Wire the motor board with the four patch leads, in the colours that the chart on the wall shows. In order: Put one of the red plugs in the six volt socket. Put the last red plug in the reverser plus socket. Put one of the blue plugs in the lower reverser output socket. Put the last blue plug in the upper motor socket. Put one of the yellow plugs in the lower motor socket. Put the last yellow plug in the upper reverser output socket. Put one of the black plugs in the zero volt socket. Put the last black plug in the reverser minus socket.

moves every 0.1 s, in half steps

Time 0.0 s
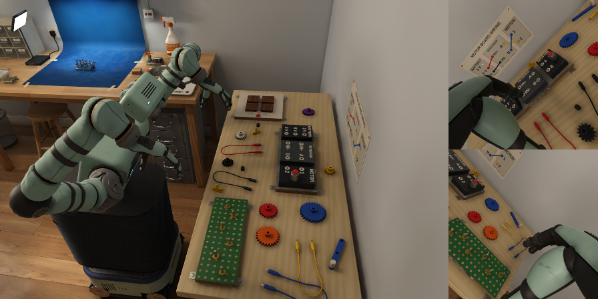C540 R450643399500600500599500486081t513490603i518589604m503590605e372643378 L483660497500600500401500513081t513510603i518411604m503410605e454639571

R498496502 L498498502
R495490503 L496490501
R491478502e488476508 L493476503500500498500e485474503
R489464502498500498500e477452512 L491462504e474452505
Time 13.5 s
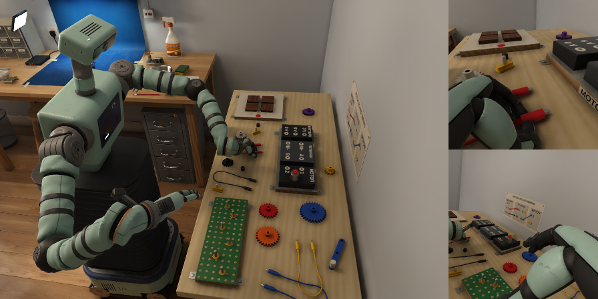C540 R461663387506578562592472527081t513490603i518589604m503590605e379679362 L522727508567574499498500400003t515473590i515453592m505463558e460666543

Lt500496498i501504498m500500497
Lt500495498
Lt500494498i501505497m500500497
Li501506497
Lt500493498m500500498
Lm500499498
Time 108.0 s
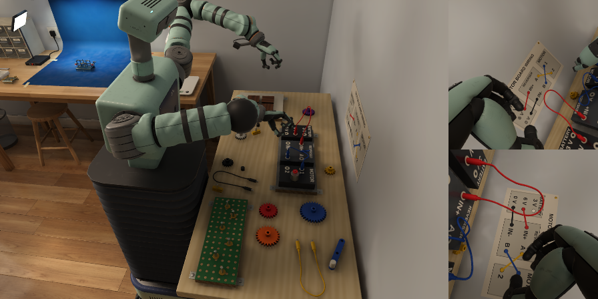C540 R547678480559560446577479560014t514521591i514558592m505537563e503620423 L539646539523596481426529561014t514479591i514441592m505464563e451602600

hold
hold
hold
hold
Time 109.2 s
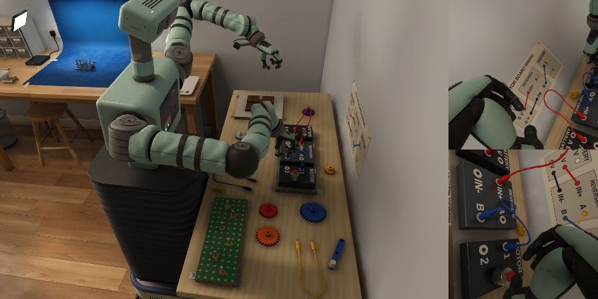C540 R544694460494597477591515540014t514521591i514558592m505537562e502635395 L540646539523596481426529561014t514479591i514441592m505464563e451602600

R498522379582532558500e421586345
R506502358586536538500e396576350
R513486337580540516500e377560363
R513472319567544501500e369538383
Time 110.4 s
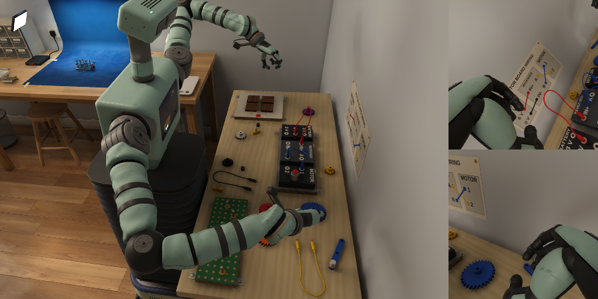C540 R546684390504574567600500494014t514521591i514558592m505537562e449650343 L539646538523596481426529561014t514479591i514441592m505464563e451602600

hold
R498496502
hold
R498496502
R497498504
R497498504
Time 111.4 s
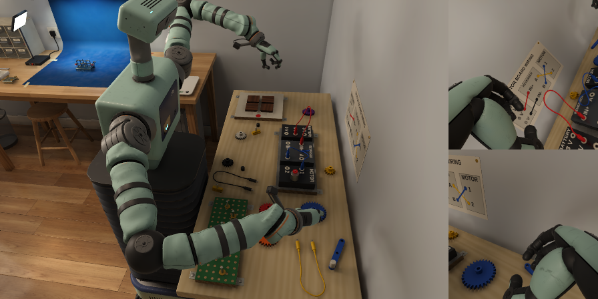C540 R546685391504575567600500494014t514521591i514558592m505537562e449651343 L539646538523596481426529561014t514479591i514441592m505464563e451602600

R498552487
R497566483
R497572483
R497574483
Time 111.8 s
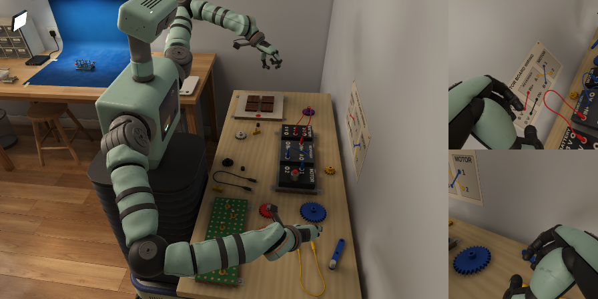C540 R545697388503574567600500495014t514521591i514558592m505537562e449660346 L539646538523596481426529561014t514479591i514441592m505464563e451602600

R497574483
R497570485
R496556489
R498540491
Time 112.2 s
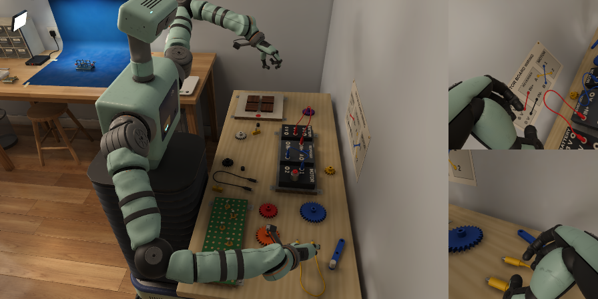C540 R545715384504574567600500495014t514521591i514558592m505537562e449669351 L539646538523596481426529561014t514479591i514441592m505464563e451602600

R499520496
hold
R498496500
hold
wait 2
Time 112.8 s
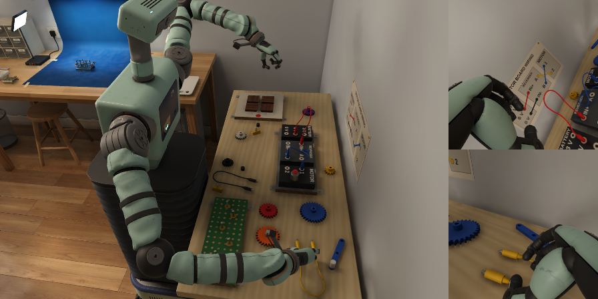C540 R545718383504574567600500494014t514521591i514558592m505537562e449670352 L539646538523596481426529561014t514479591i514441592m505464563e451602600

R499506514
R501516527
R500520531
R500520529498500500500e509508508
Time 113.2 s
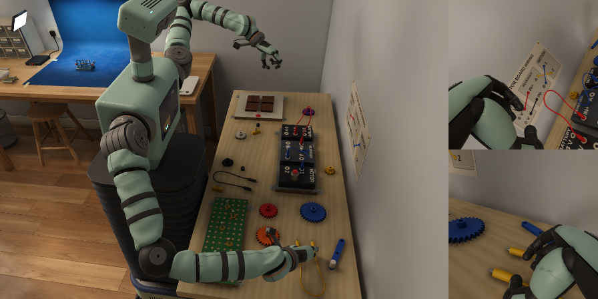C540 R546720387504574567600500494014t514521591i514558592m505537562e450672353 L539646538523596481426529561014t514479591i514441592m505464563e451602600

R500524522e508508510
R500524512
R497518504
R498508502
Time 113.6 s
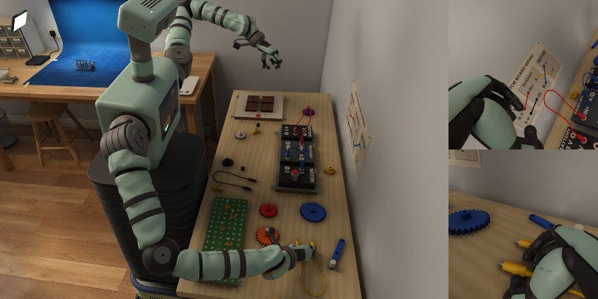C540 R546727391504575566600500495014t514521591i514558592m505537562e451675355 L539646539523596481426529561014t514479591i514441592m505464563e451602600

hold
R498498500
hold
hold
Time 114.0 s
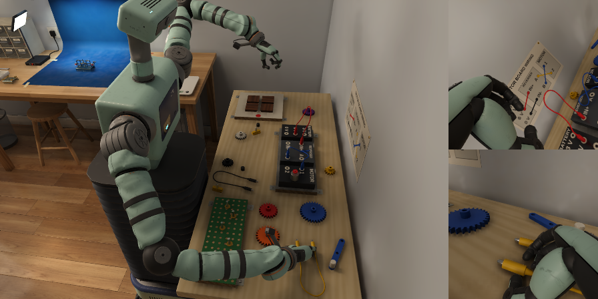C540 R546727391504575566600500494014t514521591i514558591m505537562e451675356 L539646539523596481426529561014t514479591i514441592m505464563e451602600

hold
Rt500505500i500495500
hold
R498500500
Ri501495500
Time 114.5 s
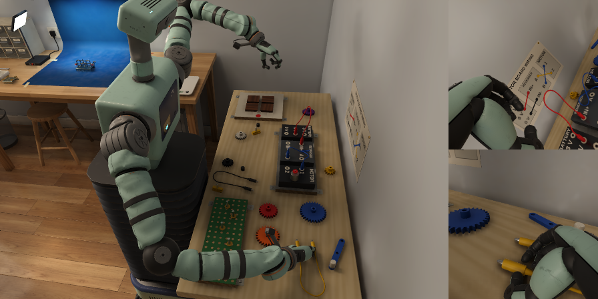C540 R546727391504575566600500494008t515525591i515554592m505537562e451675356 L539646539523596481426529561014t514479591i514441592m505464563e451602600

Ri501495500
Rt500501500
Rt499502500i500495500
Rt499503500i500495500
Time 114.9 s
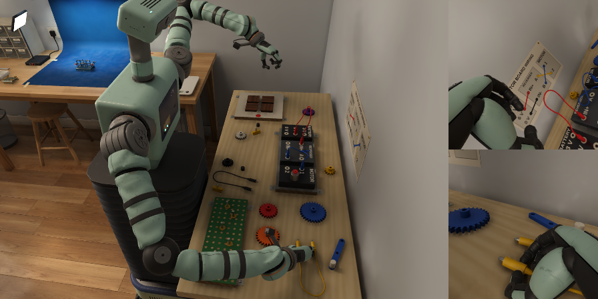C540 R546727391504575566600500494005t515526590i515550592m505537562e451675356 L539646539523596481426529561014t514479591i514441592m505464563e451602600

Rt499503500i500495500
Rt499501499i500498499
Rt500504498i501496498m500500499
Rt500507497i501493496m500500497
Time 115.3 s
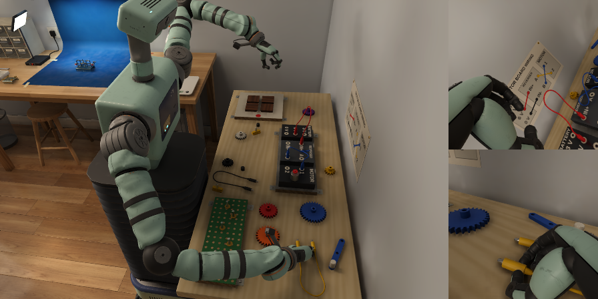C540 R546727391504575566600500494003t515527591i515548592m505537562e451675356 L539646539523596481426529561014t514479591i514441592m505464563e451602600

hold
Rm500500497
Ri501494497m500500497
hold
hold
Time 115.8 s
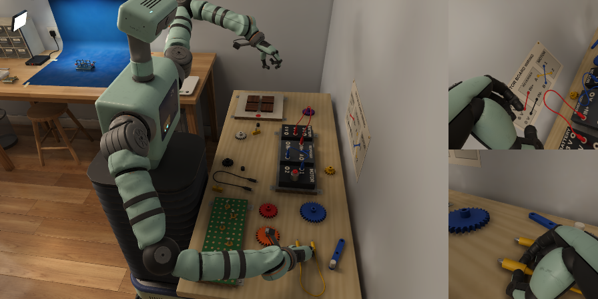C540 R546727391504575566600500494002t515527590i515547591m505537557e451675356 L539646539523596481426529561014t514479591i514441592m505464563e451602600

Rm500500497
hold
hold
Rm500500498
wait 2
R498486500t501509496i502491495m500501499
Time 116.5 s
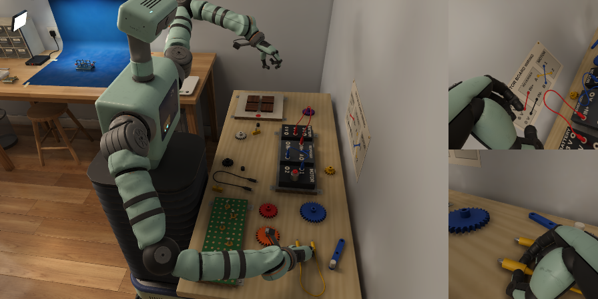C540 R546727391504575566600500494002t515527590i515547591m505537554e451675356 L539646539523596481426529561014t514479591i514441592m505464563e451602600

R500472500t501511495i502490494
R502444500497496495500t501508497i501493496
R504420501491494492500t501505498i500495498
R506408501489492492500i500495497
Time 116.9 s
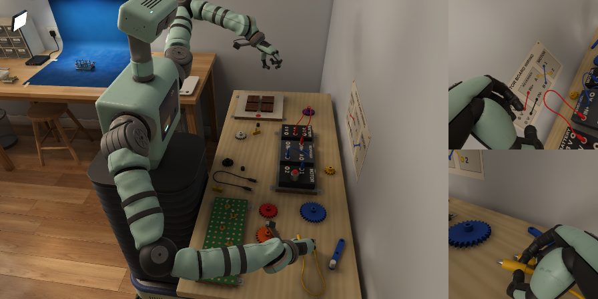C540 R547716391504577564600497497002t515528590i516547592m505538553e450669351 L539646538523596481426529561014t514479591i514441592m505464563e451602600

R508404502487490491500t501507497i501494497
R510400502486488489500t501508497i501492496
R510396502486486487500t501509496i501491495
R510392502486486487500t501510495i501490494
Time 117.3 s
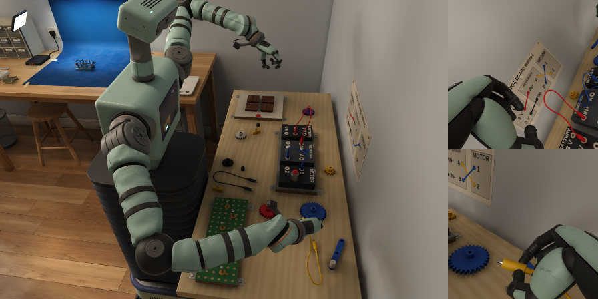C540 R549695391506583556599489506002t515528590i516547592m505538553e452657347 L539646538523596481426529561014t514479591i514441592m505464563e451602600

R512390500484486487500t502511495i502490494
R512390500482486486500t502509496i501491495
R510390502484486487500t502506497i497494496
R510390502484486487500t502505498i499495498
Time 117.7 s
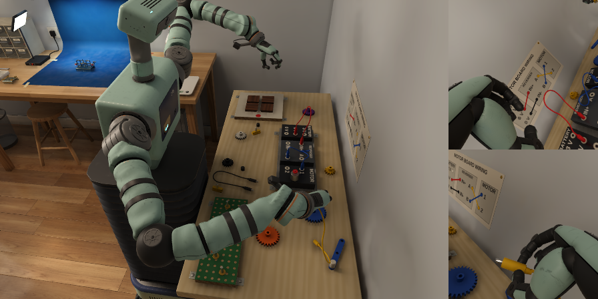C540 R552671391510589545596480518002t514528590i518546592m505538553e456646345 L539646538523596481426529561014t514479591i514441592m505464563e451602600

R510392502484486487500i499495497
R509398508484488487500i501496498
R503404515482488486500
R497416526482486486500
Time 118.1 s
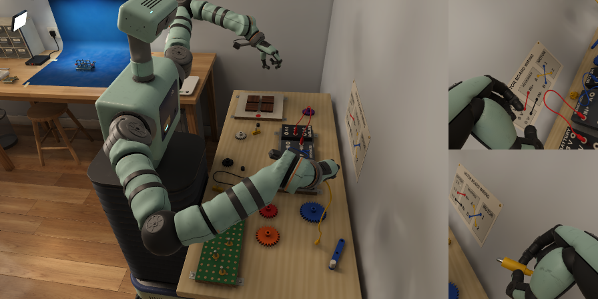C540 R554649392515593535591474531003t515527591i516547592m505538553e461636346 L539646538523596481426529561014t514479591i514441592m505464563e451602600

R490430539484486487500
R483444552484486487500
R475458564482486486500
R468472577482486486500i500495497
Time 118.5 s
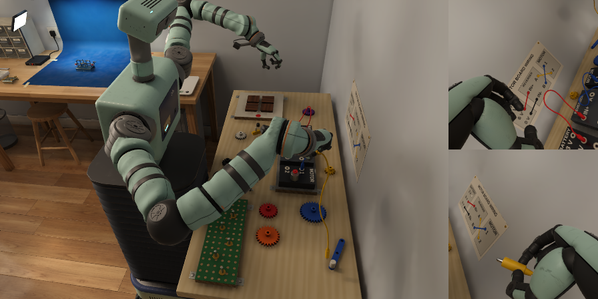C540 R551637403521595524584470544003t515527591i516547592m505538553e465630347 L539646538523596481426529561014t514479591i514441592m505464563e451602600

R462484586484486487500t501507497i501494496
R458490596484486487500t501508496i501493495
R457496599484486487500t502510495i502492495
R455498599484486487500i502491495
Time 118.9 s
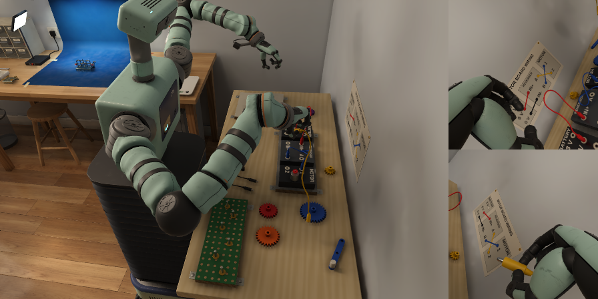C540 R543635423530594514576468557002t515527590i516546591m505538553e470627350 L539646539523596481426529561014t514479591i514441592m505464563e451602600

R455498599484486489500t502511495i502490495
R455498601484486489500i500490494
R455498599484486487500i498490493
R453498599484486487500i501490494
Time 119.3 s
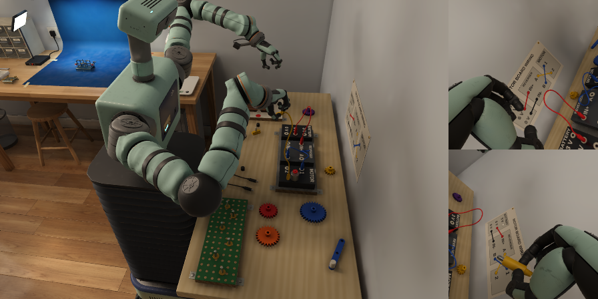C540 R534635446538592505566469568002t516528590i516546592m505538553e481624360 L539646539523596481426529561014t514479591i514441592m505464563e451602600

R453498599484486487500
R453496599484486487500
R455496599484486487500
R455498599484486489500
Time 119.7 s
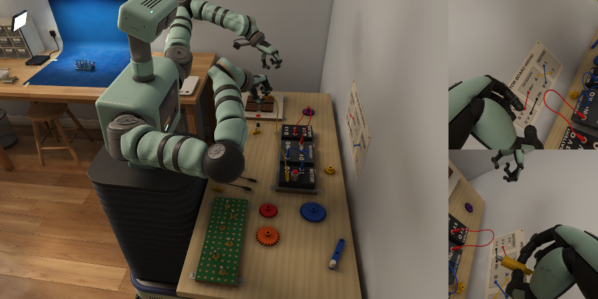C540 R525635468547588498555472578002t516528590i518546592m505538553e494616377 L539646539523596481426529561014t514479591i514441592m505464563e451602600

R453498599484486489500t501510495i499491494
R453498599484484487500t501506497i499494496
R454500595484484487500t501507497i498493496
R457506589484486487500t502509496i497492494
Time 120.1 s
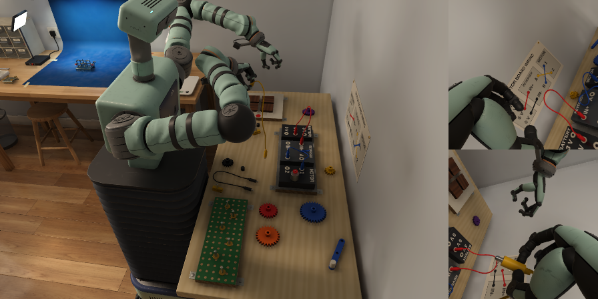C540 R516635490556583492544478587002t515527590i518546592m505538553e500607401 L539646539523596481426529561014t514479591i514441592m505464563e451602600

R461516580484486487500e507490595
R466530567484486487500t502511495i502491495e503504584
R471542553484486487500i502491495e502516572
R477554540484486487500
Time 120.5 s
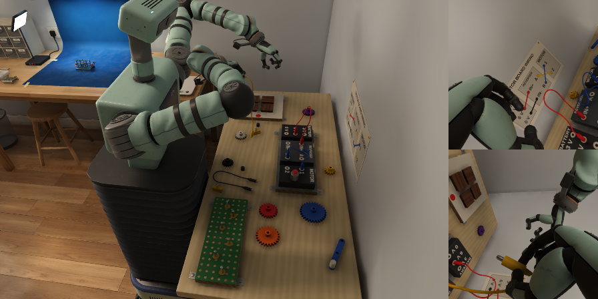C540 R509642506565575488533486593002t516528590i517546592m505538553e501607420 L539646539523596481426529561014t514479591i514441592m505464563e451602600

R484568529484486487500i501490494
R498576512486488487500
R509578494488488489500
R519578475489490492500t501508497i501493496
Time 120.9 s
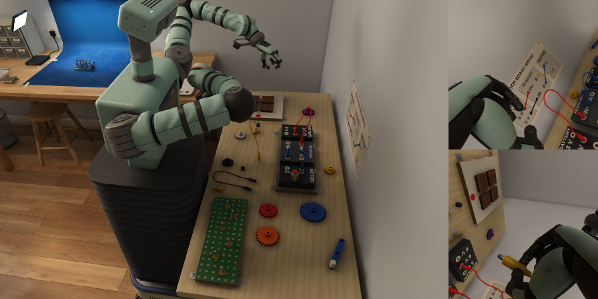C540 R509659509573567487523494597002t516528590i515546592m505538553e502616426 L539646539523596481426529561014t514479591i514441592m505464563e451602600

R530574465491492494500t501505498i501496498
R539568457495496497500
R547562450496496497500
R555552442496498497500i501495497e503524437
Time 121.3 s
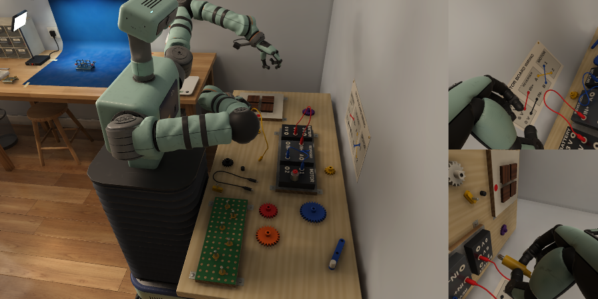C540 R518675501576564487518499598002t517528591i516547592m505538553e504626416 L539646539523596481426529561014t514479591i514441592m505464563e451602600

R562546435e498516432
R567544434e494520429
R567544432e491518433
R564546436e491518443
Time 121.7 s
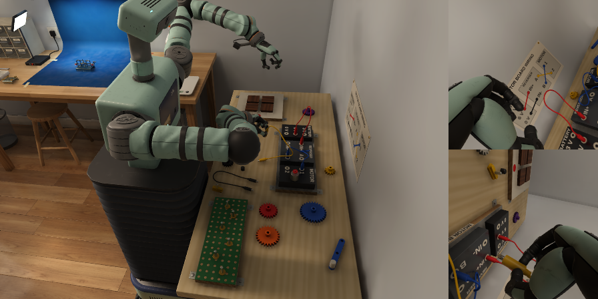C540 R533686486576563486518499598002t517528591i515547592m505538553e503630401 L539646539523596481426529561014t514479591i514441592m505464563e451602600

R559544441e490518451
R554544446e490522461
R546544452e490524469
R537546459e492528480
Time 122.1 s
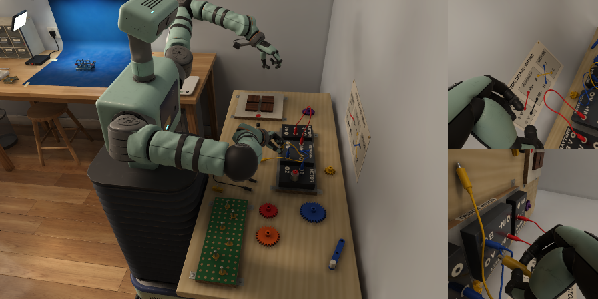C540 R545697474576563486518499598002t517528591i515547592m505538553e501635392 L539646539523596481426529561014t514479591i514441592m505464563e451602600

R529544467
R516538481
R503526495
R496510499t499505498
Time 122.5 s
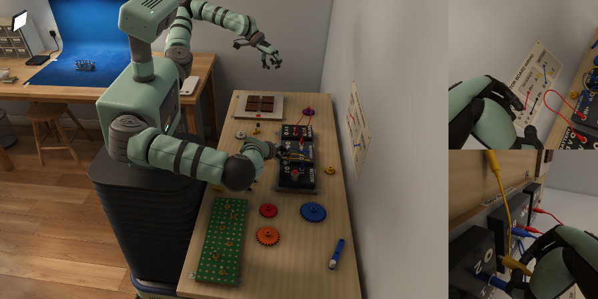C540 R550705470576563486518499598002t517528591i515547592m505538553e499641390 L539646539523596481426529561014t514479591i514441592m505464563e451602600

R496500499
hold
hold
hold
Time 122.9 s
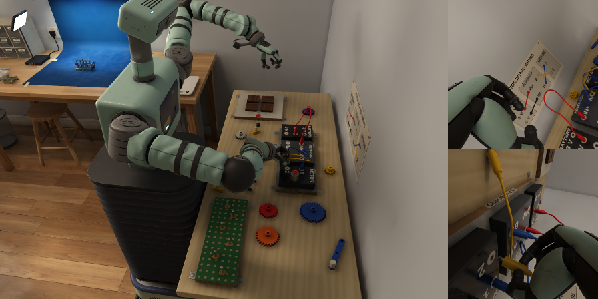C540 R550706470576563486518499598002t515528591i515547592m505538553e499641390 L539646539523596481426529561014t514479591i514441592m505464563e451602600

hold
R498496498
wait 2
R502502498500498498500
R505506497501498496500
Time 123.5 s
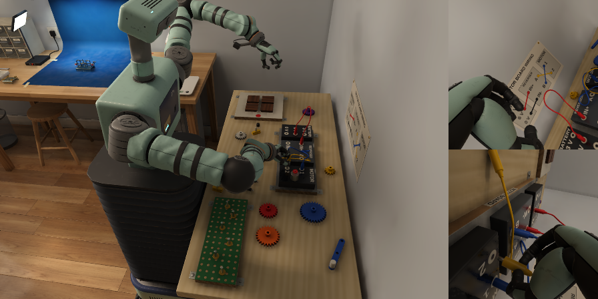C540 R551706470577562487517499598002t515528591i515547592m505538553e499642390 L539646539523596481426529561014t514479591i514441592m505464563e451602600

R501508496501500496500
R498506498
R498504500
R496504499
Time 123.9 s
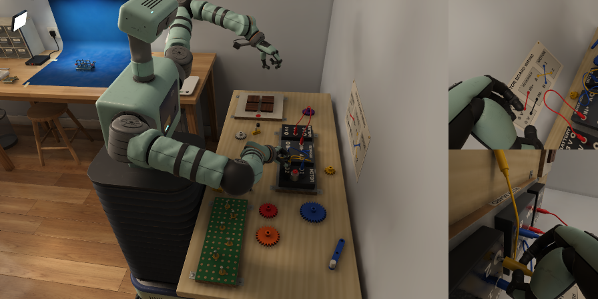C540 R551708470578561487517499598002t515528590i516547592m505538553e499644390 L539646539523596481426529561014t514479591i514441592m505464563e451602600

R494502499
R492502498t501506498i501494497
Rt502507497i502493496
R495502497t502508496i502492495
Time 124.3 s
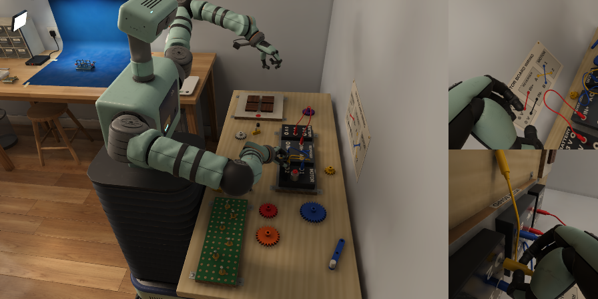C540 R550708470578561487518499598002t514528590i516547592m505538553e498645390 L539646539523596481426529561014t514479591i514441592m505464563e451602600

Rt502509496i502491495
Rt502510496i501489494
Ri500489493
Ri500488492
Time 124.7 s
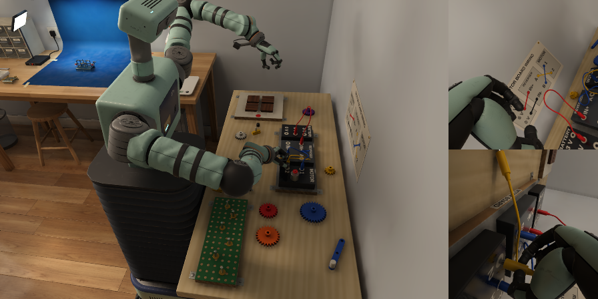C540 R550709470578561487518499598002t514528590i516547592m505538553e498645389 L539646539523596481426529561014t514479591i514441592m505464563e451602600

Rt503510495i501489493
hold
hold
hold
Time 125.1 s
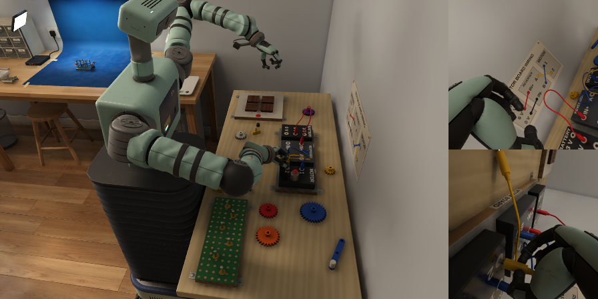C540 R550709470578561487518498598002t514528590i518547592m505538553e498645389 L539646539523596481426529561014t514479591i514441592m505464563e451602600

hold
hold
hold
hold
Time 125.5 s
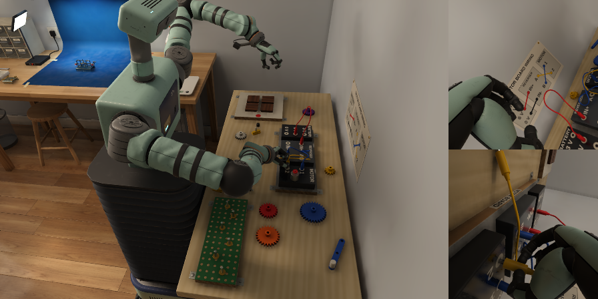C540 R550709470578561487518498598002t514528590i518547592m505538553e498645389 L539646539523596481426529561014t514479591i514441592m505464563e451602600

hold
hold
Rt503510496i500488492
R497502495t504516492i501483488
R497504495t506524485i504478480m500500501
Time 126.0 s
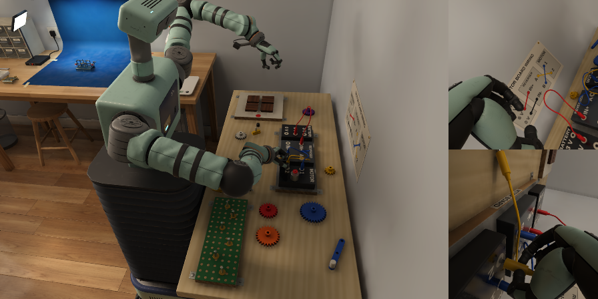C540 R550709470578561487518498598002t514528590i516547592m505538553e498645389 L539646539523596481426529561014t514479591i514441592m505464563e451602600

R495508495502500498500t506525484i505477479
R495512493511500498500t506525483m501500500
R496516489519500498500m500500499
R496520489521500496500
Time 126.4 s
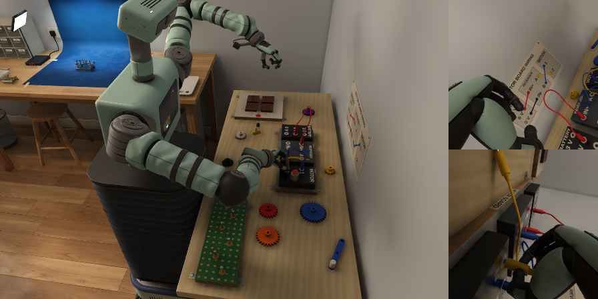C540 R549710469579561493517488598001t516529590i515547592m505538553e496650386 L539646539523596481426529561014t514479591i514441592m505464563e451602600

R496524489521500496500t503525483i506476480e473552480
R498526489521500496500
R498526491517498497500
R498520491508498500500
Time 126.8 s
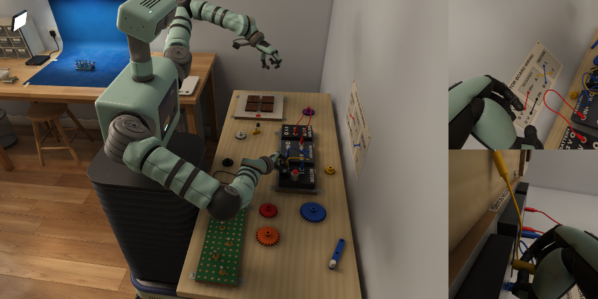C540 R549712469581559502516475595000t511532588i515549593m505538552e490660382 L539646539523596481426529561014t514479591i514441592m505464563e452602600

R497512493500500502500
R498506498487500503500
R498502498483500503500
hold
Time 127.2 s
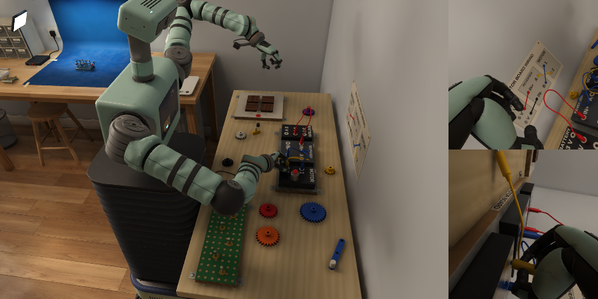C540 R549712469580560498517481597000t511532589i515549593m505538552e493656383 L539646539523596481426529561014t514479591i514441592m505464563e452602600

hold
hold
R498500500t504513493i504483490
R500498502t500501499i500498499
